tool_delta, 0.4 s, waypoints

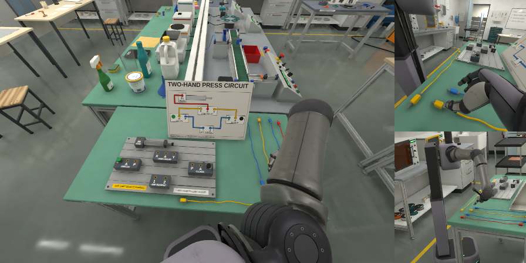R 335 595 248, -9 72 -68, -99 0 13, 27, tips 13 12 105, 12 67 105, 5 37 62, -9 34 55. Base. Camera 670, 0 79 62, 100 0 0

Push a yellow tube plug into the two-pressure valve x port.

R487498530505504495501t500499500i500500500m500500500r500500500 B500500500
